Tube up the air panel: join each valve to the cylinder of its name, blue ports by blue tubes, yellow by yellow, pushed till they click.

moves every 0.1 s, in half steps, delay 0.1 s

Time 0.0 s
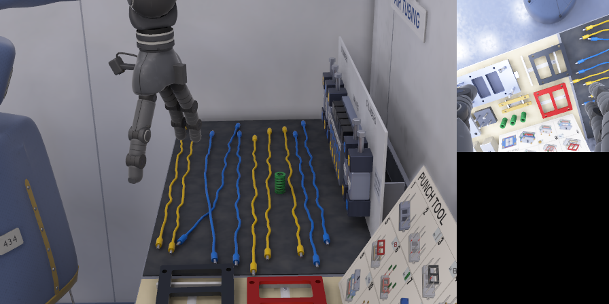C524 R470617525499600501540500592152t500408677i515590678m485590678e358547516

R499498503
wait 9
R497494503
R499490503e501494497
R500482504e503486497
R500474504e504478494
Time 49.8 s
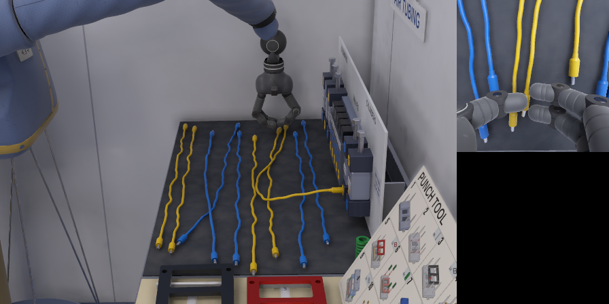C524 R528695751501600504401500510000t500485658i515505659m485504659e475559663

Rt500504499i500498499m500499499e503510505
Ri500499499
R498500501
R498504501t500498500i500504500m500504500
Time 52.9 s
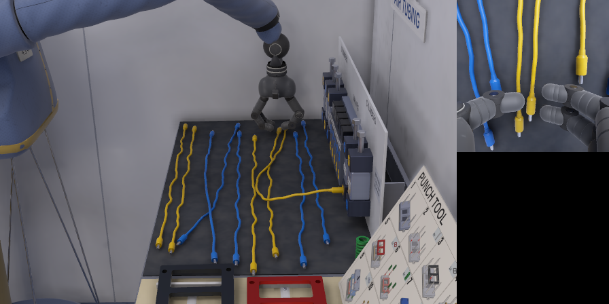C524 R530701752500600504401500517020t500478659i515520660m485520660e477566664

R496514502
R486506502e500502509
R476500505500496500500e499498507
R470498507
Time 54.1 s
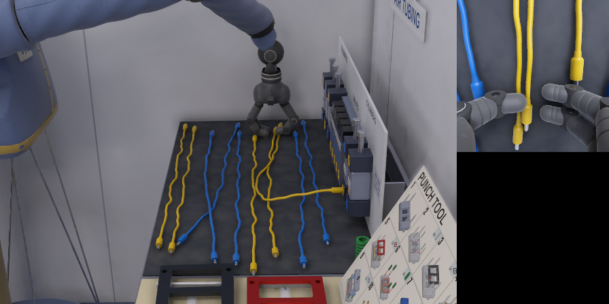C524 R526705752501600504401500514017t500480656i515520660m485520660e477566664

Rt500495504
R504500500498498501500
R506498499498496501500t500495504
R494498501500496500500t500495504
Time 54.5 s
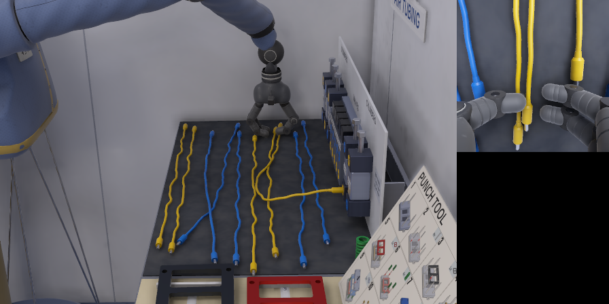C524 R527705752501600504401500513018t500480657i515520660m485520660e477566664

R479500503500494500500
R471502505500494500500
R471504505501496502500
R486506504t500501501
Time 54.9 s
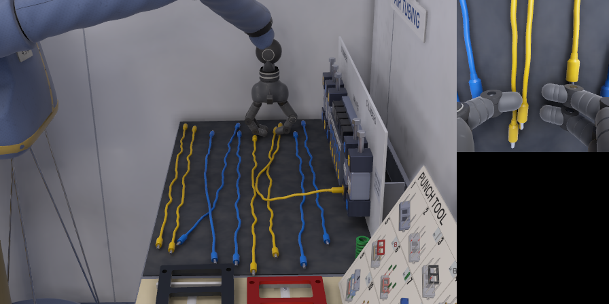C524 R524704752501600504400501510023t500474660i515520660m485520660e476565664

R503508501499498503500t500502500
R504508500t500502500
hold
Rt500500501
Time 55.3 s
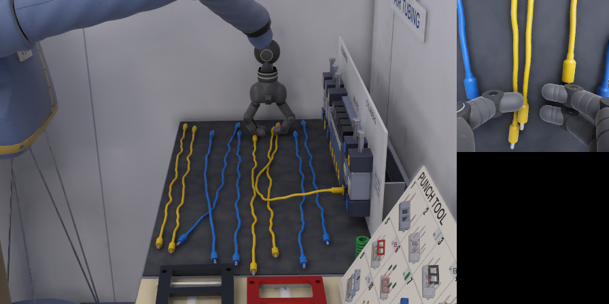C524 R524704752501600503400500508020t500478659i515520660m485520660e476565664

hold
R499506503500500500500
R505504502498504492500
R509502500498506486500i500501500
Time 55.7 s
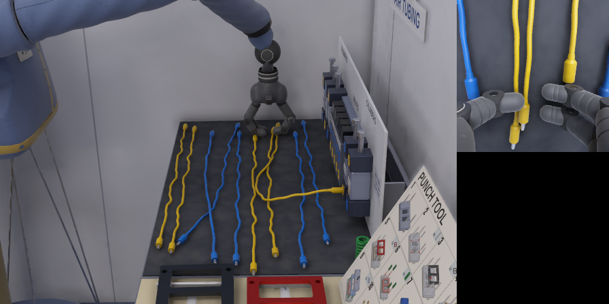C524 R524704752501600503400501508019t500478658i515520660m485520660e476565664

R509502500499504489500
Rt500498502
hold
hold
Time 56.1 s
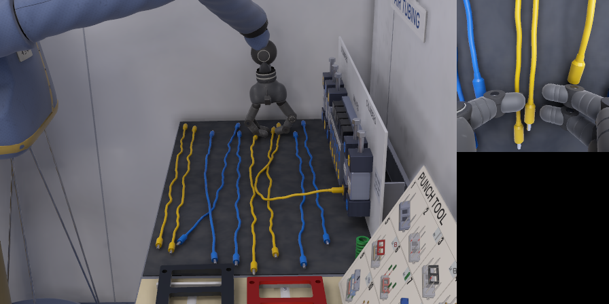C524 R526705752508600503401507511019t500479659i515521660m485520660e476564664

hold
Rt500503501i500496500m500495500
R498504501t500504500i500495500
Rt500504500m500495500
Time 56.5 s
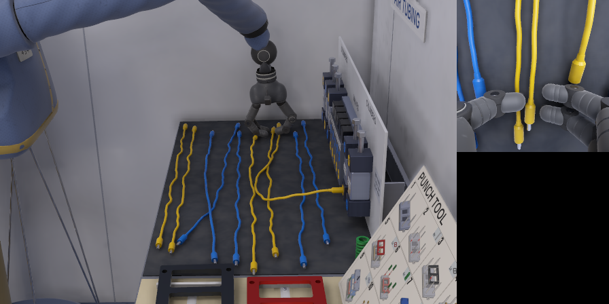C524 R526705752508600503401507511018t500479659i515520660m485520660e476564664

R496506502t500499500i500495500m500495500
R496504500i500495500m500495499
Rm500495500
R498500501i500495500m500495500
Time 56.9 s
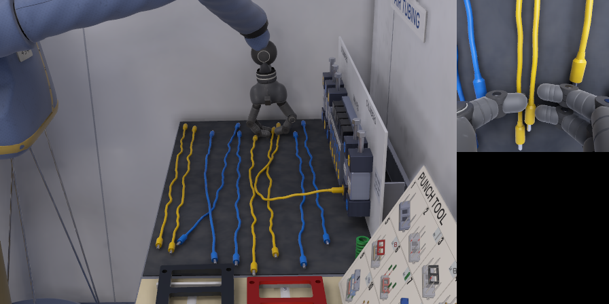C524 R526705752508600503401508511010t500481658i515514660m485513660e476565664

R498498501i500495500m500495500
R498492501i500495500m500495500
R498486501i500495500m500498500
R498476501i500495500m500500499
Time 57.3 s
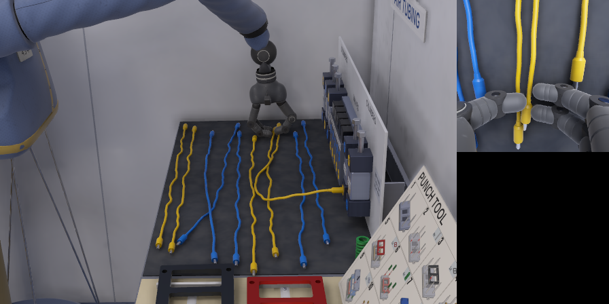C524 R526704752508600503401508511005t500480659i515508660m485507661e476564663

R498466501t500503500i500501500m500499500e495478503
R498458501t500505499i500500499m500497499e494476501
R499460503t500506498i500499499m500496499e496482500
R498476501t500506497i500496498m500496498
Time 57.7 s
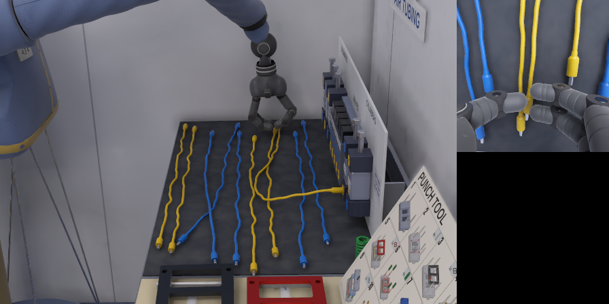C524 R526698752508600503401508511002t500482659i515506660m485506660e475559663

R498492501
Rt500503499i500498499m500499499
Rt500502500
hold
